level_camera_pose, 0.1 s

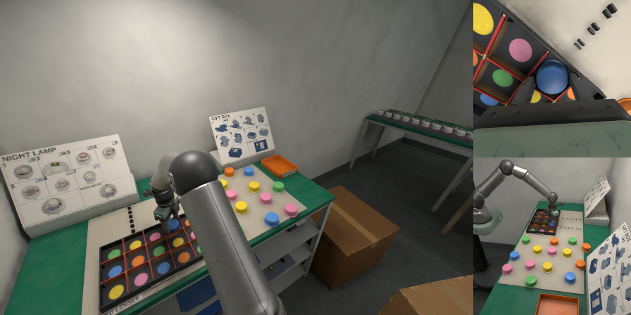R -276 659 552, 0 100 0, 24 0 97, 63. Base. Camera 708, 0 52 86, 100 0 0
R431665388500600500524500597063 B500500500

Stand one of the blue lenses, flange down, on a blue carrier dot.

R431664388500600500524500597073
